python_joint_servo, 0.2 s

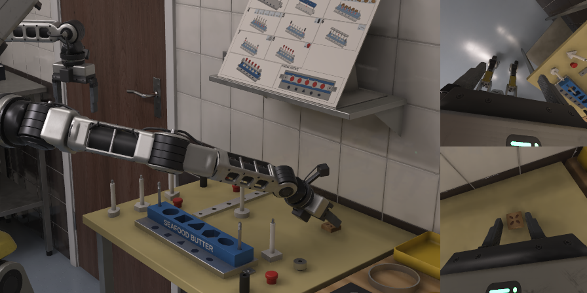R joints 54 80 -81 40 -44 23 -36, 431 -787 32, 66 -36 -66, -48 -88 0, 48. L joints 118 5 -96 82 -62 90 -104, 401 -48 248, 0 0 -100, 0 -100 0, 110. Torso joints 434. Base. Camera -1106 -1205 757, 86 40 -32, 43 -90 0
right.servo_j([0.943, 1.395, -1.406, 0.701, -0.776, 0.409, -0.636])
right.gripper.move(0.048)
left.servo_j([2.055, 0.084, -1.674, 1.437, -1.086, 1.579, -1.810])
left.gripper.move(0.110)
torso.move(0.434)
base.move(0.000, 0.000, 0.000)

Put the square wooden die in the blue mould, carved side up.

right.servo_j([0.932, 1.309, -1.367, 0.559, -0.730, 0.452, -0.725])
